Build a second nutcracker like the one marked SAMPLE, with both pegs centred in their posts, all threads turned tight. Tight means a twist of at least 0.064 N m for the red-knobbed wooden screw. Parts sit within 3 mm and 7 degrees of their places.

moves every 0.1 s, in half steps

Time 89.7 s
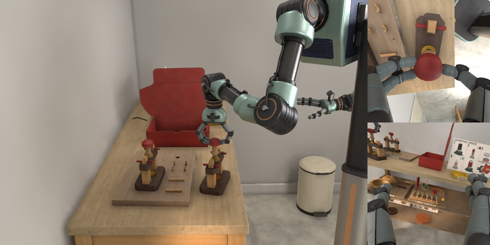C521 R647647673400507493492476597126t500425646i512574647m488574647e724582631 L525638559500600500593500463036t500527629i512474630m488475630e564587490

L500500500500616500500
L501500498500616500500
L501500498501616498500
L501500498501616498500
L500500500500614500500
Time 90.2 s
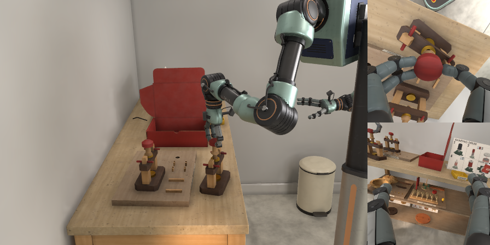C521 R647647674400507493492476597126t500425646i512574647m488574647e724582631 L525639559501600500514500401036t500527629i512474630m488475630e564587490

L501500498500614500500
L501500498500616500500
L501500498500616500500
L500500500500616500500
L501500498501616498500
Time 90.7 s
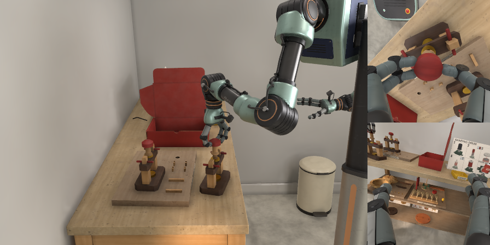C521 R647647674400507493492476597126t500425646i512574647m488574647e724582631 L525639559500600499421500438036t500527629i512474630m488475630e564588491

L501500498501614498500
L501500498502614501500
L502500501502616501500
L503500499500616500500
L501500498500616500500
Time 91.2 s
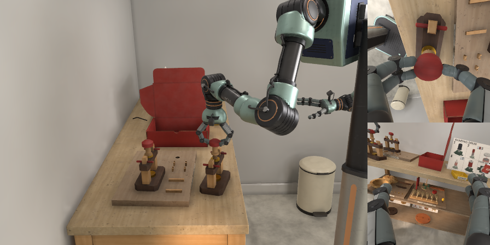C521 R647647673400507493492476597126t500425646i512574647m488574647e724582631 L525639559500600500407500537036t500527629i512474630m488475630e565588491

L501500498500606500500
L501500498500570500500
hold
hold
hold
Lt500496499i500504499m500504499
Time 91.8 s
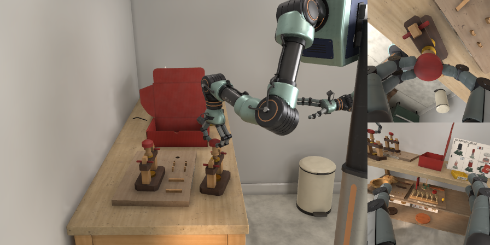C521 R647647673400507493492476597126t500425646i512574647m488574647e724582631 L525639559500600499437500578036t500527629i512474630m488475630e565588491

L503498499500496500500t500501500i500501500m500501500
L503498499500494500500t500502500i500499500m500499500
L500500500500486500500t500503500i500497500m500497500
L500500500500448500500t500503501i500496500m500496500
L500498500500408500500t500503501i500496500m500496500
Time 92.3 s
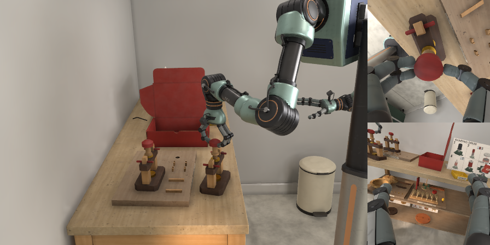C521 R647647673400507493492476597126t500425646i512574647m488574647e724582631 L525639559500600499419501558043t500531630i512471631m488472631e565589491

L501498498500386500500t500502500i500497500m500497500
L499498497500382500500m500498500
L499500497500382500500
L501500498500384500500i500499500m500499500
L501498498500382500500
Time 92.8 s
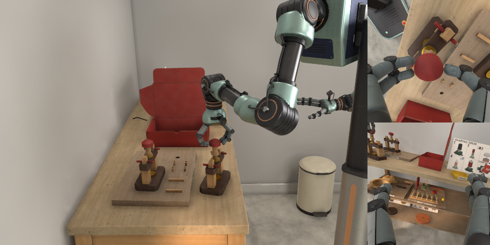C521 R647647673400507493492476597126t500425646i512574647m488574647e724582631 L525639559501600500410501457047t500532629i512469631m488469631e564588490

L501498498500382500500
L501498498500384500500
L501498498500382500500
L501498498500382500500
L501500498498382499500
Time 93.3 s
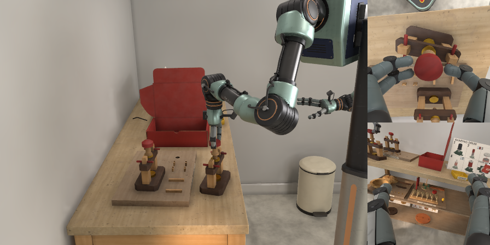C521 R647647673400507493492476597126t500425646i512574647m488574647e724582631 L525639558500600500492500400047t500533629i512469631m488469631e564587489

L500500500498382499500
L500498500500382500500
L501498498499382502500
L501500498499382502500
L503500499500382500500
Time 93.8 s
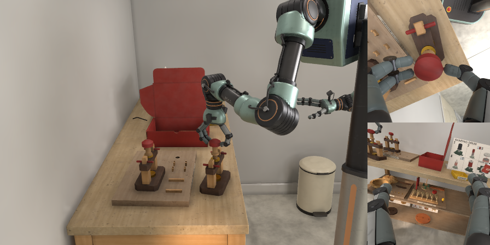C521 R647647673400507493492476597126t500425646i512574647m488574647e724582631 L525639559500600500584500445047t500533629i512469631m488469631e565588490

L501498498500384500500
L501498498500382500500
L500498500500382500500
L500500500500380500500
L500500500500382500500
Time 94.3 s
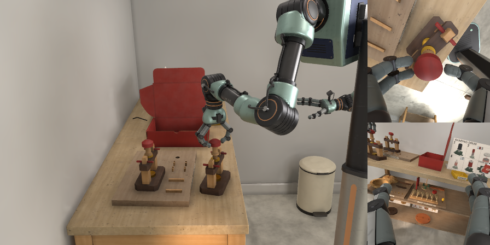C521 R647647673400507493492476597126t500425646i512574647m488574647e724582631 L525639559501600500589500546047t500533629i512469631m488469631e564588490

L501500498500384500500
L501498498500380500500
L500498500498380499500
L500498500498382499500
L500500500499386502500
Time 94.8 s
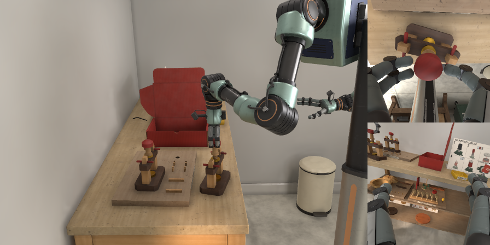C521 R647647673400507493492476597126t500425646i512574647m488574647e724582631 L525639559501600500502500600047t500533629i512469631m488469631e564588490

L501500498499416502500
L503498499500464500500
L501498498
L501500498500500500500
Li500502500m500502500
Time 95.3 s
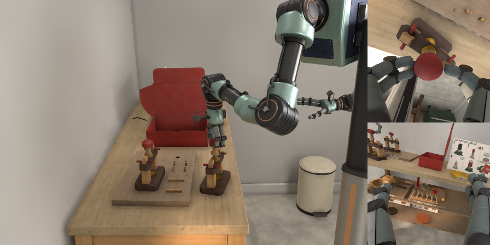C521 R647647673400507493492476597126t500425646i512574647m488574647e724582631 L526639559500600500475500597047t500533629i512469631m488469631e565588490

Lt500496500i500505500m500505500
L498500499502504501500
L498500499502506501500t500495500i500505500m500505500
L501500498500508500500t500495500i500505500m500505500
L501500498500540500500t500499500i500501500m500501500
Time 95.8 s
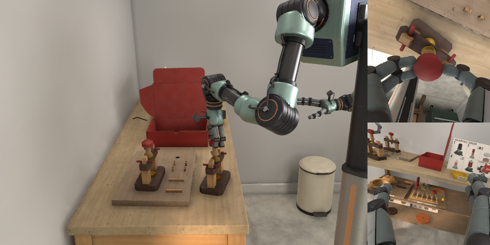C521 R647647673400507493492476597126t500425646i512574647m488574647e724582631 L525639559500600500481500598038t500529630i512474631m488474631e565588490

L500500500500582500500t500497499i500503499m500503499
L501500498500610500500t500493497i500506497m500505497
L501500498500616500500t500491496i500508497m500507497
L501500498500616500500i500507497
L501500498500618500500t500491496i500508497m500508497
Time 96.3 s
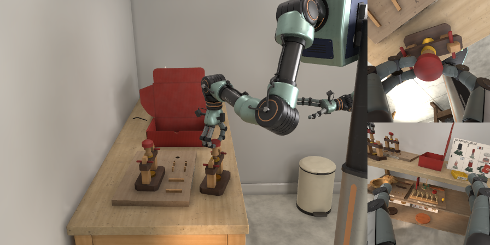C521 R647647673400507493492476597126t500425646i512574647m488574647e724582631 L525640559500600500571500570036t500528629i512474630m488474630e565588490

L501500498502618501500t500491497
L501500498502618501500
L501500498500616500500
L500500500500618500500
L500500500500618500500
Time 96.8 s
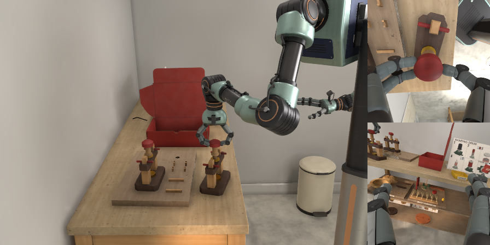C521 R647647673400507493492476597126t500425646i512574647m488574647e724582631 L525640559500600500596500471036t500528629i512474630m488474630e565588490

L501500498500618500500
L501500498500618500500
L501500498500616500500
L501500498500618500500
L500500500500616500500
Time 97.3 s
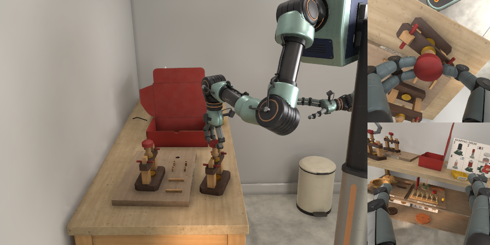C521 R647647673400507493492476597126t500425646i512574647m488574647e724582631 L525640558500600500522500402036t500527629i512474630m488474630e565588490

L500500500500618500500
L500500500500618500500
L501500498500618500500
L501500498500616500500
L501500498500618500500
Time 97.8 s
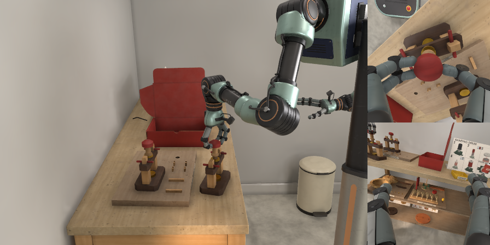C521 R647647674400507493492476597126t500425646i512574647m488574647e724582631 L525641559500600500433500426036t500527629i512474630m488474630e565588490

L501500498500618500500
L501500498500618500500
L501500498500618500500
L501500498500618500500
L501500498500618500500
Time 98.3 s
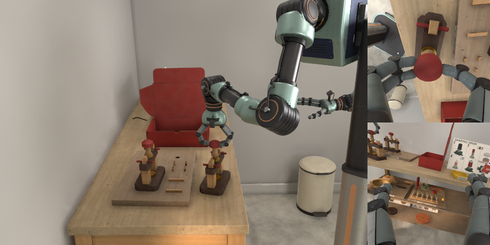C521 R647647674400507493492476597126t500425646i512574647m488574647e724582631 L525641559500600500405500532036t500528629i512474630m488474630e565588490

L501500498500616500500
L501500498500598500500
L501498498500554500500
hold
hold
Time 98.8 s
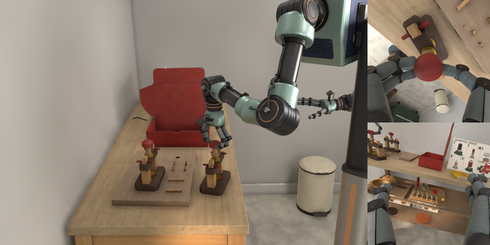C521 R647647673400507493492476597126t500425646i512574647m488574647e724582631 L525641559500600500437500577036t500528629i512474630m488474630e565589491

hold
hold
hold
L503498499
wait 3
L501498498500498500500t500495499i500504499m500505499
L501496498500496500500t500499500i500501500m500501500
L501496498500494500500t500501500i500499500m500499500
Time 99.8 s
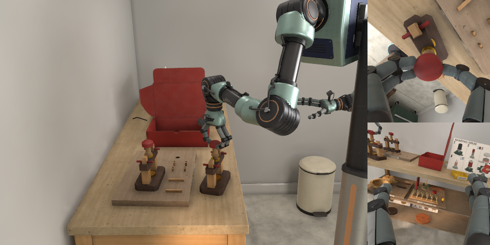C521 R647647673400507493492476597126t500425646i512574647m488574647e724582631 L525641559500600500436500577037t500528630i512474631m488474631e565589491

L500498500500486500500t500503500i500497500m500497500
L500498500500448500500t500504499i500496499m500496499
L501498498500408500500m500496500
L501498498500388500500t500502500i500497500m500497500
L501500498500384500500m500498500
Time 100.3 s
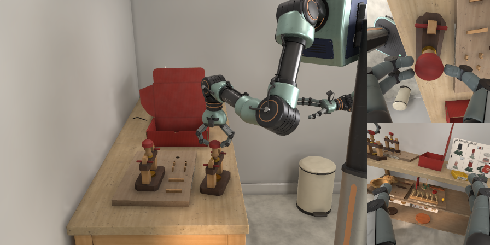C521 R647647673400507493492476597126t500425646i512574647m488574647e724582631 L525640559500600500402500519046t500532629i512469630m488470631e565589490

L498500499500384500500
L499500497500384500500
L501498498500384500500
L501498498500382500500
L501498498500384500500
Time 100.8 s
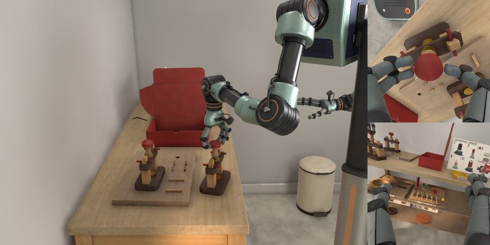C521 R647647673400507493492476597126t500425646i512574647m488574647e724582631 L525641559500600500435500424047t500533629i512469631m488469630e565588490

L501500498500382500500
L501500498500382500500
L500500500500382500500
L500498500500384500500
L501498498500384500500
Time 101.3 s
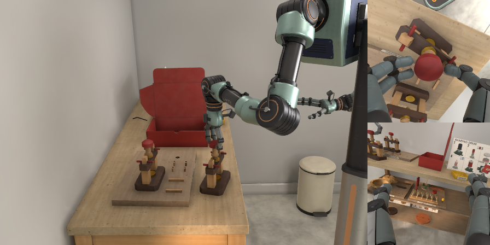C521 R647647673400507493492476597126t500425646i512574647m488574647e724582631 L525641559500600500535500406047t500533629i512469631m488469630e565588490

L501498498500382500500
L503500499500382500500
L502498501500384500500
L501498498500382500500
L501498498500384500500
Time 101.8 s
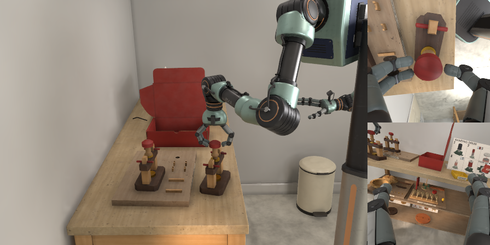C521 R647647673400507493492476597126t500425646i512574647m488574647e724582631 L525640558500600500599500485047t500533629i512469631m488469630e565588490

L501500498500384500500
L500500500500382500500
L500500500500382500500
L500498500500384500500
L500498500500380500500
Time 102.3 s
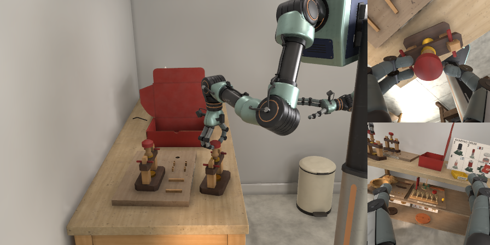C521 R647647673400507493492476597126t500425646i512574647m488574647e724582631 L525641559500600500561500579047t500533629i512469631m488469630e565589490

L501498498500382500500
L501500498500380500500
L501500498500386500500
L500498500500416500500
L500498500500462500500
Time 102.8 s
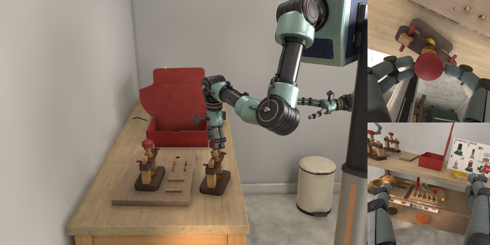C521 R647647673400507493492476597126t500425646i512574647m488574647e724582631 L525640559500600500475500597047t500533629i512469631m488469630e565588490

hold
hold
L501500498499502502500i500502500m500502500
L501500498499504502500t500496500i500505500m500505500
L501500498500506500500
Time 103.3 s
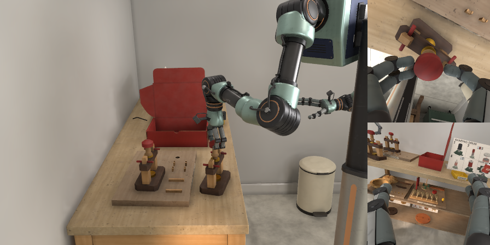C521 R647647673400507493492476597126t500425646i512574647m488574647e724582631 L525641559500600500476500597043t500531629i512471631m488471630e566589491

L501500498500516500500t500495500i500505500m500505500
L501500498500552500500i500505500m500505500
L501500498500592500500t500500499i500501500m500501500
L501500498500612500500t500497499i500503499m500502499
L500500500500618500500t500493497i500505497m500504498
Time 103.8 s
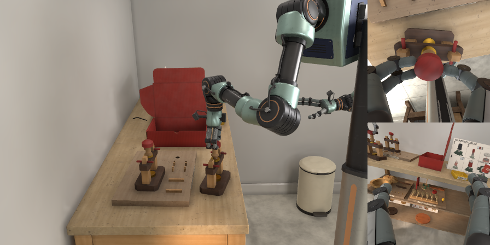C521 R647647673400507493492476597126t500425646i512574647m488574647e724582631 L525641559500600500542500591039t500529629i512474631m488474631e566589490

L502500501500618500500t500490497i500507497m500507497
L501500498500618500500i500507497
L501500498500616500500t500491497i500508497m500508497
L501500498500616500500
L501500498500618500500
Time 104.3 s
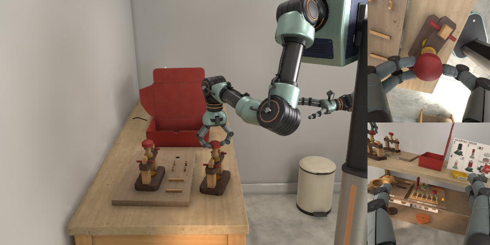C521 R647647673400507493492476597126t500425646i512574647m488574647e724582631 L525641559500600500600500507037t500528629i512474630m488474630e566589490

L501500498500618500500
L500500500500616500500
L500500500500618500500
L501500498500616500500
L501500498500616500500
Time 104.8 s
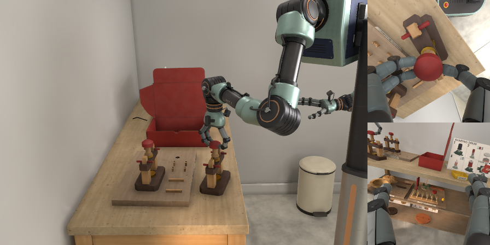C521 R647647673400507493492476597126t500425646i512574647m488574647e724582631 L525642558500600500555500417037t500528629i512474630m488474630e566589490

L501500498500618500500
L501500498500616500500
L501500498500616500500
L500500500497618501500
L500500500499618502500
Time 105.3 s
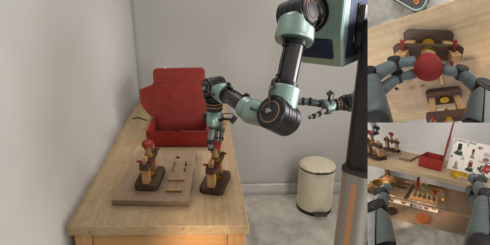C521 R647647673400507493492476597126t500425646i512574647m488574647e724582631 L525642559500600500454500411036t500528629i512474630m488474630e566589491

L500500500500618500500
L501500498500616500500
L501500498500618500500
L501500498500616500500
L501500498498618499500
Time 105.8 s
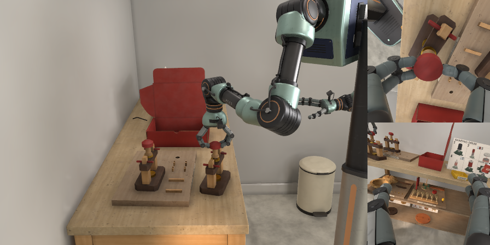C521 R647647674400507493492476597126t500425646i512574647m488574647e724582631 L525642559500600500400500497036t500528629i512474630m488474630e566589491

L501500498500618500500
L501500498500616500500
L501500498500614500500
L501500498500584500500
L501498498500538500500
